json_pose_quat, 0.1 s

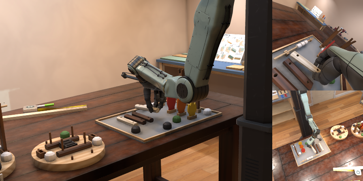R 570 -194 974, 0 0 -100, 5 -100 0, 19, tips 19 36 148, 31 75 150, 8 75 150, -13 49 72. Base. Camera -618 1059 1504, 70 -67 -25, -70 -71 -5
{"arm": {"position": [0.570, -0.194, 0.974], "rotation": [0.001, 1.000, 0.024, -0.001], "gripper": 0.019, "thumb": [0.019, 0.036, 0.148], "index": [0.031, 0.075, 0.150], "middle": [0.008, 0.075, 0.150], "ring": [-0.013, 0.049, 0.072]}, "base": [0.000, 0.000, 0.000]}

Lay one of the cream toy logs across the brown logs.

{"arm": {"position": [0.571, -0.163, 0.998], "rotation": [0.001, 0.996, 0.094, -0.001], "gripper": 0.004, "thumb": [0.022, 0.061, 0.140], "index": [0.029, 0.062, 0.146], "middle": [0.007, 0.063, 0.145], "ring": [-0.013, 0.049, 0.070]}}
